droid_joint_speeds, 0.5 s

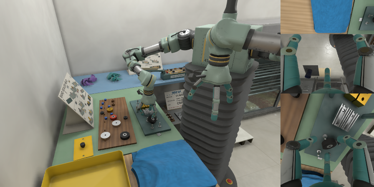R joints 61 57 -93 127 -148 102 75, 325 -282 88, -8 -9 -99, -82 57 2, 63, tips 0 -39 147, 34 19 147, -35 19 147. L joints 100 33 -84 113 -119 120 -50, 436 122 360, 0 0 -100, 0 -100 0, 142, tips 0 82 147, 71 -41 147, -71 -41 147. Torso joints 497. Base. Camera 971 299 674, -63 -63 -46, -69 72 -4

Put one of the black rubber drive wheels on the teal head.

[0.29, -0.50, -0.62, 0.09, -0.34, 0.31, -0.54, 0.52, 0.000, 0.000, 0.000, -0.002, 0.000, 0.000, 0.000, 0.000, 0.000, 0.00, 0.00, 0.00, 0.00, 0.00, 0.00, 0.00, 0.00, 0.000, 0.000, 0.000, 0.000, 0.000, 0.000, 0.000, 0.000, 0.000, -0.001, 0.000, 0.000, 0.000]
